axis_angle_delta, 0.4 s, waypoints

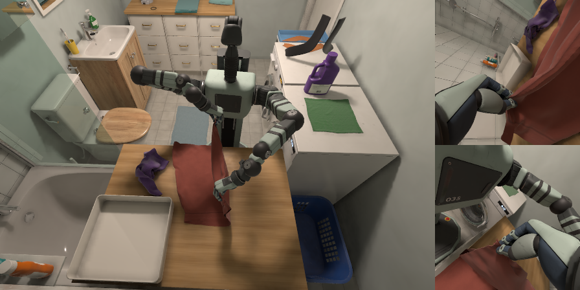R 285 -42 1065, 0 0 -100, -18 98 -1, 0, tips 13 30 105, 18 42 105, 3 44 106, -11 39 103. L 640 24 988, 29 -11 -95, -27 94 -19, 0, tips 12 -34 105, 18 -44 106, 4 -41 106, -11 -38 102. Base. Camera 973 63 1821, -58 -8 -81, -14 99 0

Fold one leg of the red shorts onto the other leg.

right position: 0.2 -1.2 0.2; thumb: 0.7 4.5 -3.1; index: -0.4 -2.6 -1.6; middle: 0.1 -1.4 -0.9; ring: 0.0 -0.2 -0.1
left position: 0.0 -0.5 -0.2; thumb: 0.8 -4.2 -3.0; index: -0.4 2.8 -1.7; middle: 0.1 1.6 -1.0; ring: 0.0 0.0 0.0
base: 0.0 0.0 0.0
